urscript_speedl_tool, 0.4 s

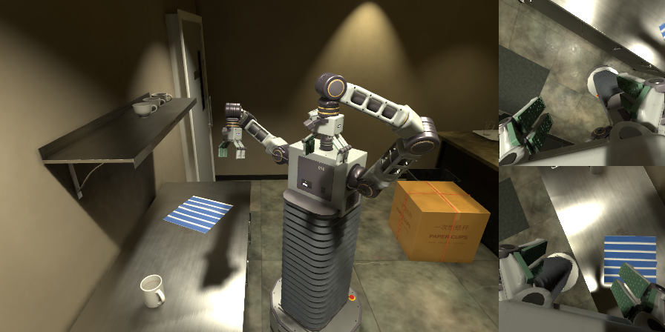R -104 543 1302, -7 94 -33, -74 17 65, 112. L 235 371 867, 0 100 0, -69 0 73, 112. Camera 944, -1 41 91, 100 3 0

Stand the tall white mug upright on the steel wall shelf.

speedl(in_tool([0.024, 0.063, 0.169, 0.18, 0.31, -0.09]), a=5) # right
rq_move(0) # right
speedl(in_tool([0.000, 0.001, 0.000, 0.00, 0.00, 0.00]), a=5) # left
rq_move(0) # left
